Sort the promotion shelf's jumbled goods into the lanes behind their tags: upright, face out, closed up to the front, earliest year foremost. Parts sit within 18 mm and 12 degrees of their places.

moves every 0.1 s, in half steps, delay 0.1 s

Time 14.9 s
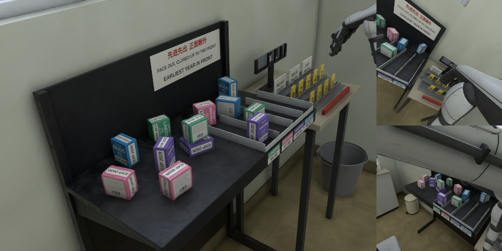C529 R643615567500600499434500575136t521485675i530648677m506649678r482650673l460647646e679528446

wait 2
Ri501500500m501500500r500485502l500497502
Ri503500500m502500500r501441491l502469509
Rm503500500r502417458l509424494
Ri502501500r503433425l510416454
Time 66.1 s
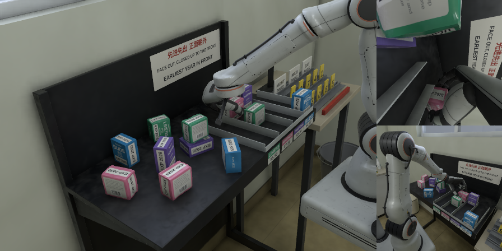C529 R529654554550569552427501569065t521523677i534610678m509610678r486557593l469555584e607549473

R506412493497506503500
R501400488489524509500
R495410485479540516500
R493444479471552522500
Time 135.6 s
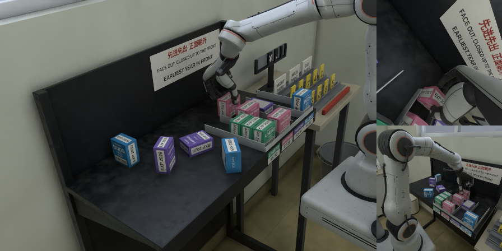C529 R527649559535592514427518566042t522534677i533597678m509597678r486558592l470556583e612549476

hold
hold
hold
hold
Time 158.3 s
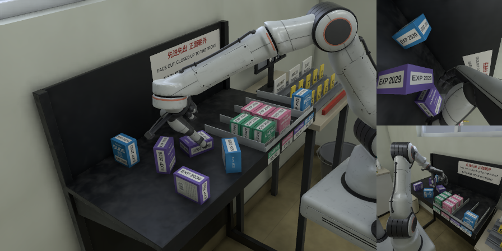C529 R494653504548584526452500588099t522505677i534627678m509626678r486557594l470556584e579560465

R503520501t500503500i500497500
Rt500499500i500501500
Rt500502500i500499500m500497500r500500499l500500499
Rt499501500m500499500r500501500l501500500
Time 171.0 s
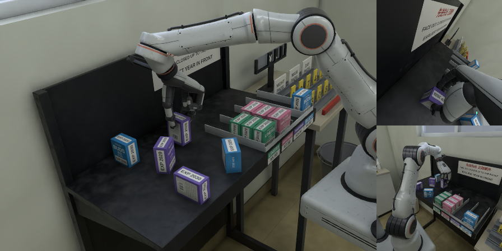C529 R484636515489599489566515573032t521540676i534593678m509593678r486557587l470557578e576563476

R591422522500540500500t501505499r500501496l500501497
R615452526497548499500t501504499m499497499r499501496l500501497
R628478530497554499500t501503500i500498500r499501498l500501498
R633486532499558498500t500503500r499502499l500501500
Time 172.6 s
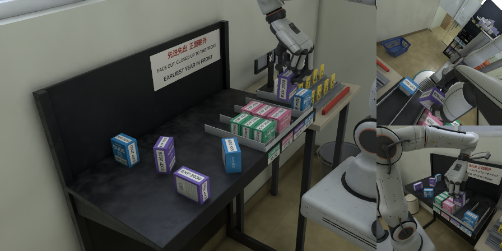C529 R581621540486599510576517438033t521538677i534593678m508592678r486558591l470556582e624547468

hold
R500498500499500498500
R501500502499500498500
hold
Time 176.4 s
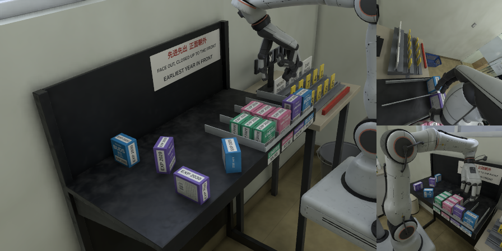C529 R569625559492599490596511527057t521528677i534606678m509605678r486557593l469555585e615548477

R462496546506424504500
R460498547507422506500
R460498542508424507500
R461496526509426509500
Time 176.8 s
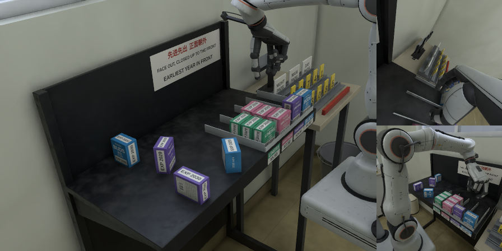C529 R560625569496599489565511575057t521528677i534606678m509605678r486557593l469555585e618548474

R462496504508424512500
R463496471508426518500
R463496433507428525500
R464496407504430529500
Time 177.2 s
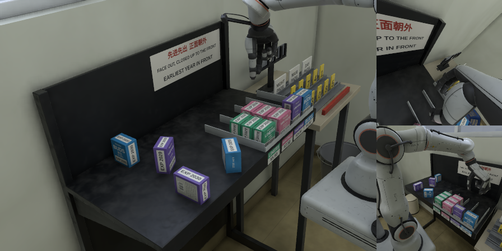C529 R551625567493599489515512598057t521528677i534606678m509605678r486557593l469555585e628547463

R465498395499434531500
R467500394494436529500
R469500402490440526500
R466500406487442526500
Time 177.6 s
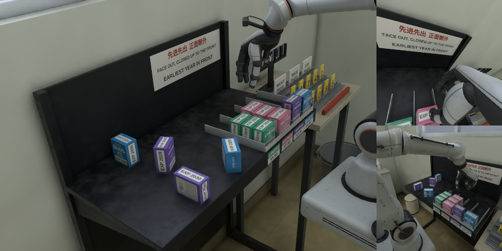C529 R543625545481596480464512592057t521528677i534606678m509605678r486557593l469555585e639550450

R465500408485442525500
R464500407483440521500
R459502400479436521500
R455504391473430519500
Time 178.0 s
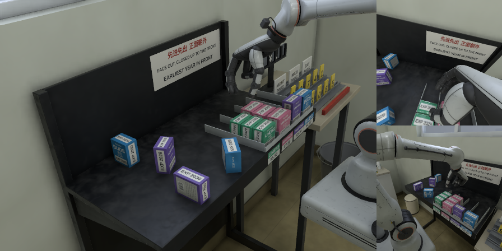C529 R535624523480590462426512566057t521528677i534606678m509605678r486557593l469555585e638550450

R452504390470428516500
R449504389468430512500
R447510388467430510500
R451528397470436507500
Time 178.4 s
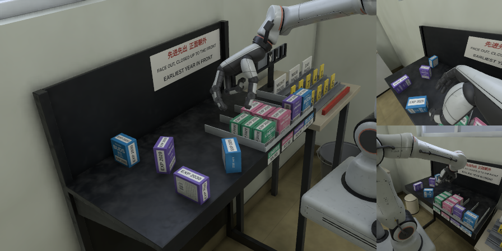C529 R526625498499579439402512517057t521528677i534606678m509605678r486557593l469555585e627547465

R463558424477452502500
R479568455483472501500
R495540478
hold
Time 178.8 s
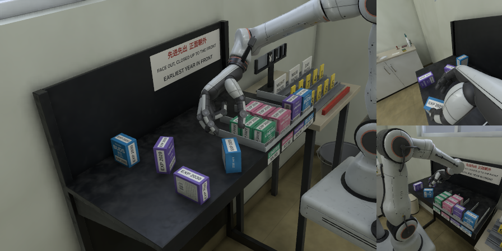C529 R520635484519570431402511484057t521528677i534606678m509605678r486557593l469555585e613549477

R504498498
hold
R504510498500500500500t500496500i500503500m500504500
R510534493t500492500i500508500m500508500
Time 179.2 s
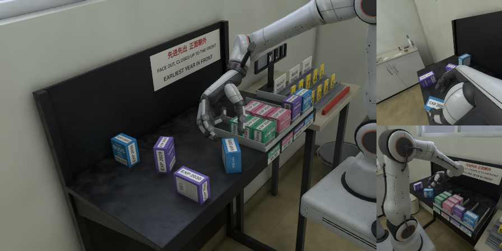C529 R520636483518570431402510485057t521527677i534606678m509606678r486557593l469555585e614549477

R512558492
R508570494
R504566498
R503548501
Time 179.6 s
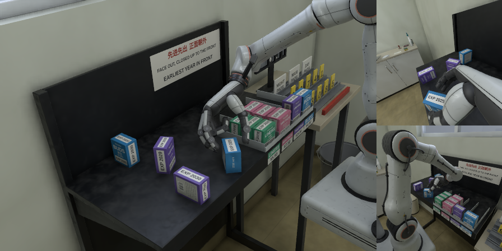C529 R522649482518570430402510485072t521520677i534613678m509613678r486557593l469555585e609550480

R503528501
R502512499
hold
hold
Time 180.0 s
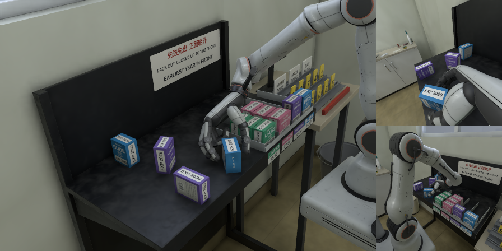C529 R522654482518569430402510485072t521520677i534613678m509613678r486557593l469555585e608550481

Rt500504500i500498500m500498500
R503498501t500510500i500493500m500492500
Rt500514500i500488500m500488500
Rt500511500i500487500m500488500
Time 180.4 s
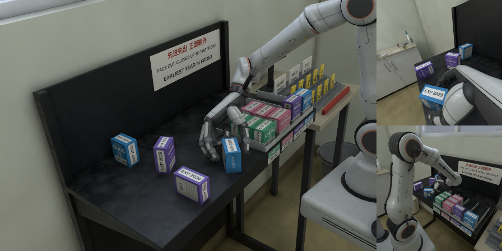C529 R522654482518570431402510485060t521527677i534609678m509608678r486557593l469555585e608550481

Rt500499500i500499500m500499500
Rt501503499i500497499m500497499r500500499l501501499
Rt500502500i500495500m500495500r500500501l501500500
Ri500495500m500495500r500500501
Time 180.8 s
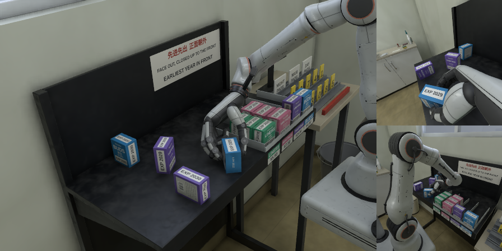C529 R522654482518570431402510485046t521533676i534601678m509600678r486557593l470556584e608550481

Rt500503500i500496500m500496500
Rm500498499
Rt500506499i500496499m500496499r500500497l500501498
Rt501510498i499495499m500495498r500500496l501500496
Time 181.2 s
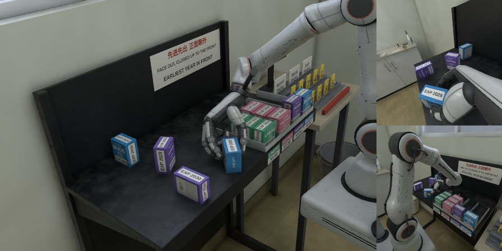C529 R522654482518570431402510485040t521535677i534596678m509597678r486557594l470555585e608550481

R502496499i499495499r500500496l501501496
R502470499t500509498m500495498r500500496l501501496
R503434501r499500496l501501496
R507400506504502500500i500496499r499500496l500501497
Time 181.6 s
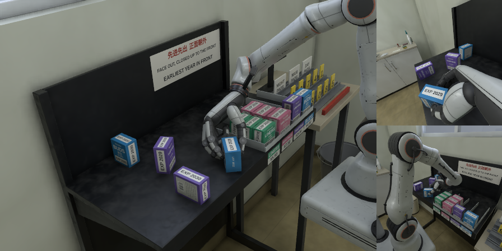C529 R522650482518570430402510485035t521539676i533594678m509595677r486557588l471556579e611549479

R512384512509504500500m499496499r500501496l500500497
R527392536520508500500t501506499r500501496l500501497
R546416562532514498500r500501496l500501497
R560448583543520498500t501505499r499501497l500501497
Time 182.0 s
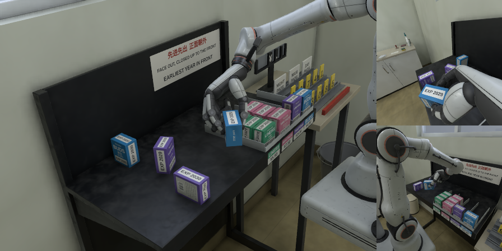C529 R526628488514577438401511492034t521539676i534594678m509595677r486558583l470558575e625547467

R567474593548524495500r499502498l500501498
R568490596551524492500t500504500m500497500r500502498
R568496596552524489500i500497500r500502499l500501499
R566496595553524487500
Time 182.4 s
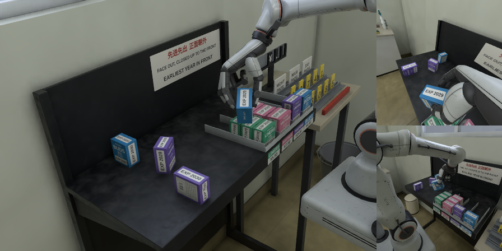C529 R539624509508594467402513514034t521538676i534594678m509594678r486560580l469559573e637549453

R564496596552524485500t500504499r500500501l501500501
R561498595553524480500t500503499r500499503l501499503
R559500596552524479500t500502500r500499504l501498504
R558500599551522477500t500502500i500498500m500498500r500499504l501498504
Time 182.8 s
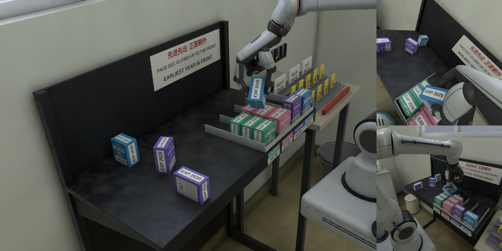C529 R553624531516599500409515538035t521538676i534594678m509594678r486560582l469558574e644552446

R559500601552524474500t500502500r500499504l501499504
R557502597549524473500r500499504l501499504
R554504594547522472500r500499504
R550518591544520471500l500499503
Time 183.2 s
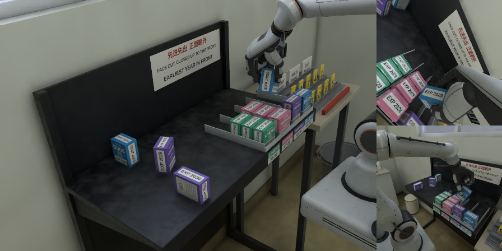C529 R566624554536589528420513559036t521537677i534594679m509594679r486558588l470556580e644551448

R546540587540520471500t500502500r500499502
R535562567530514475500r500500502
R521580541519508485500l501500501
R510566517511502491500
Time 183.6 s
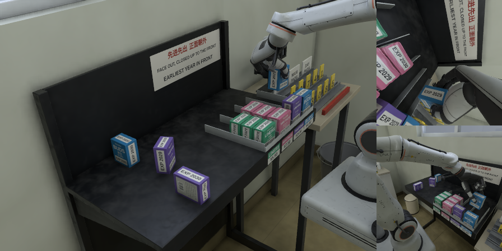C529 R576633571555573541432511572036t521536677i534593679m509594679r486558591l469556582e636549456

R502532505r500500501
R500508500
Rl500500501
hold
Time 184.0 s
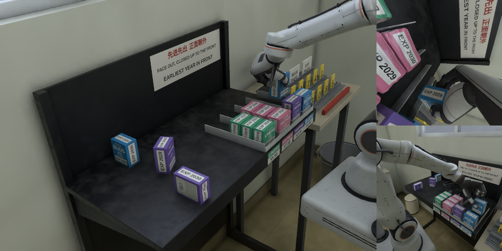C529 R577639573557570543432510573036t521536677i534593679m509594679r486558592l470556583e635548458

hold
hold
R500500500
hold
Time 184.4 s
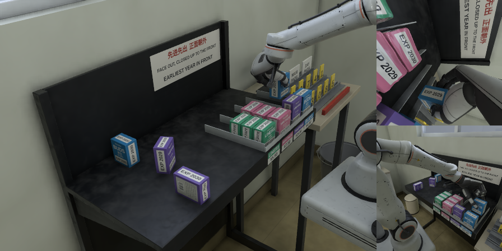C529 R577639573557570544432510573036t521536677i534593679m509594679r486558592l470555583e635548458

hold
R501506502
R495532504498498501500
R491558504499494503500
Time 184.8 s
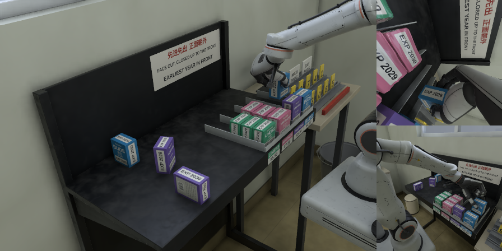C529 R577641573557570544432510572036t521536677i534593679m509594679r486558592l470555583e633548459

R493558503
R500542500
R502522499
R502508499
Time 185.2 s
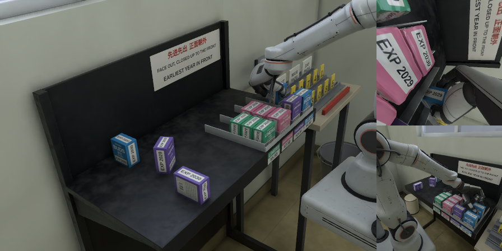C529 R575651574555570545430510571036t521536677i534593679m509594679r486558592l470555583e630547462

hold
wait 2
Rt500499500i500502500m500502500r500499501
Rt500494500i500509500m500509500l500500501
Rt500490499i499513499m500513499r500500502
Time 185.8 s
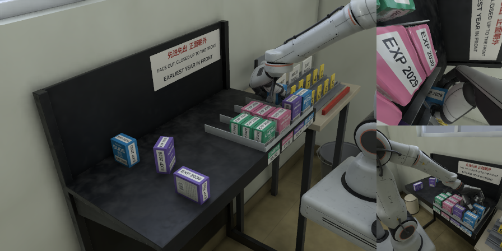C529 R575652574555570545430510571038t521535677i534595679m509595679r486557593l470555584e630547462

hold
Rt500495500
Ri500502500m500502500
hold
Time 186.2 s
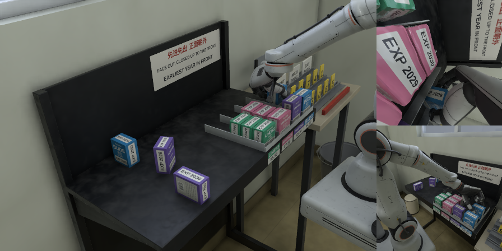C529 R575652574555571545430510571060t521526677i533607678m509607678r486557594l469555584e630547462

R502492499
R503458497
R499420489498500501500
R479400474495496504500
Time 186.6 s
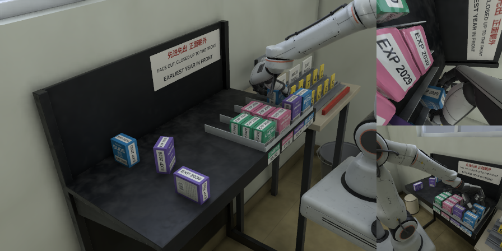C529 R575644573555571545430510571061t521526677i533607678m509608678r486557594l469555584e634548459

R455404459492494506500
R431432441488492508500
R417464428483490510500
R410486423481490511500
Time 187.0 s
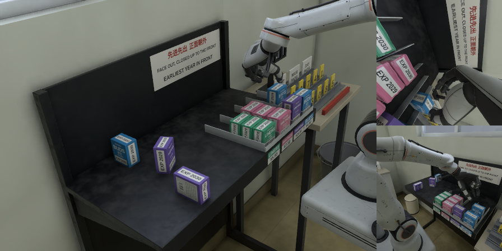C529 R562629561548577542425511565061t521526677i533607678m509608678r486557594l469555584e640549456

R407494422482490513500
R406498420482490513500
R409498421481490511500
R408498419479488512500
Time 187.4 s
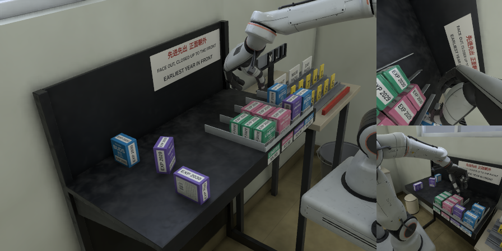C529 R542628543538585536419512558061t521526677i533607678m509608678r486557594l469555584e637548461

R408500419479488512500
R407498422479488512500
R408498423481490511500
R407500422479490512500
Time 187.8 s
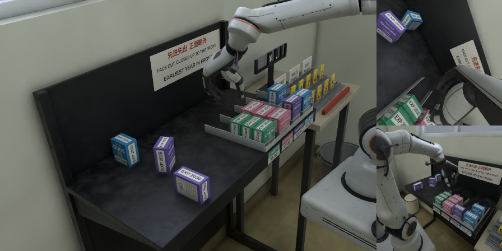C529 R521628526530592527414514549061t521526677i533607678m509608678r486557594l469555584e630547465

R409500421478488510500
R409498421478488510500
R407498422478488510500
R407500422478488510500
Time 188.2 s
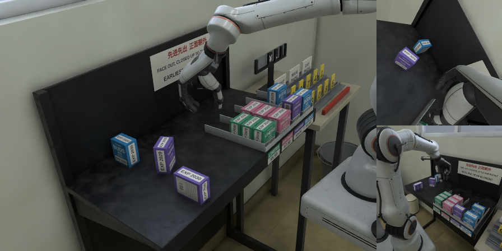C529 R501628508523596515409515539061t521526677i533607678m509608678r486557594l469555584e618547468

R407500422480490509500
R407500422480490509500
R410504423478488510500
R419516434480490509500
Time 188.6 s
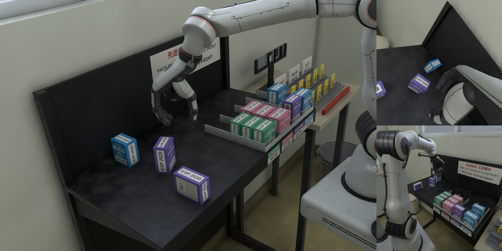C529 R481629490518598503406516530061t521526677i533607678m509608678r486557594l469555584e604550470

R434524447484492507500
R463518466
hold
R502498499
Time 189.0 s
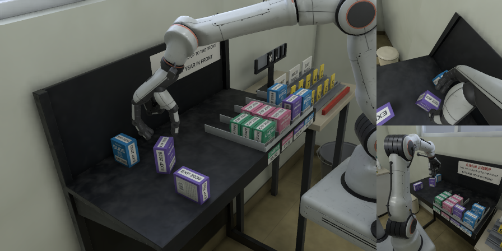C529 R471632482516599497404516525061t521526677i533607678m509608678r486557594l469555584e597552470

hold
R502504499t500497500i500502500m500502500
R505530496499500503500t500496500i500504500m500504500
R506558495499502503500
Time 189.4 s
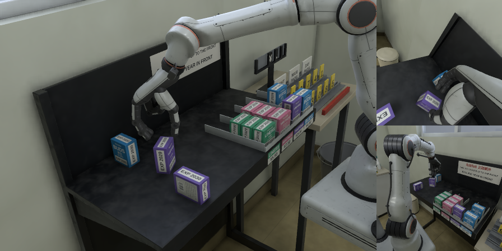C529 R471635482514599496404515525065t521523677i533609678m509610678r486557594l469555584e597552470

R507562497
R504544498498500501500
R502520499
R503506501
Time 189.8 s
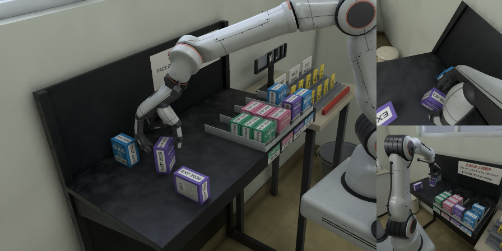C529 R472645482514599495404515525068t521522677i533611678m509612678r486557594l469555584e596552470

hold
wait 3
R504496500
hold
hold
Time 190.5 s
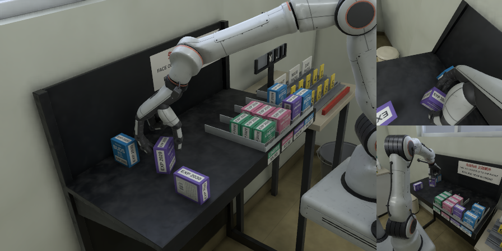C529 R472645482514599495404514525068t521522677i533611678m509612678r486557594l469555584e596552470

hold
Rt501507500i500495500m500495500
Rt501513500i500489500m500489500
Rt500513500i500489500m500488500
Rt500511500i500489500m500488500
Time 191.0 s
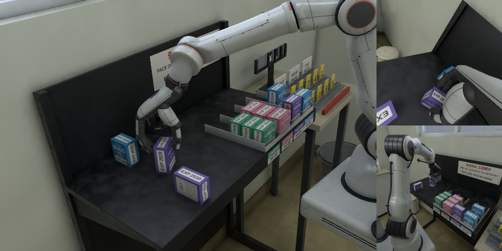C529 R472645482514599495404514525047t522533677i533601678m509601678r486557594l469555584e596552470

Rt500501499i500499500m500499500r500500499
Rt500506498i500497499m500498499r499500496l501500497
Rt500503500i500496500m500496500r499500500l501500500
Rt500502500i500498500m500497500r500500501
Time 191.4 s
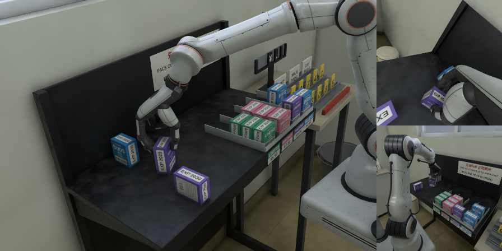C529 R472645482514599495404514525039t521537676i534597678m509598678r486557592l470556583e596552470

Rt501506499i500497500m500496499r500500498l500501499
Rt501511498i500495499m500494498r500500496l501500496
R505476502r500500496l501501496
R509438505r500500496l501501496
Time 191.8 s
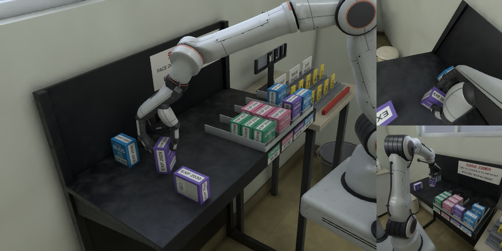C529 R472644482514599495404515525034t522540676i534595678m509595678r486557589l470556580e597552470

R527408521500504500500t500508498i499496499r500501496l501501497
R556404540500508500500t500508498m500495499r500501496l500501497
R581424557500510500500i499496499r500501496l500501497
R599454572501512497500r500501496l500501497
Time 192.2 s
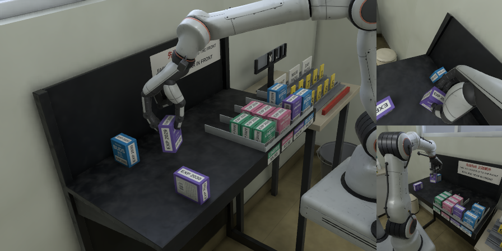C529 R482625489512599495406513530031t522542676i533595678m509594678r486558584l470558576e609549470

R606476579501514497500r500501496l500501497
R610486582501514497500l500501497
R610488582501514497500r499502498
R608490583501514497500
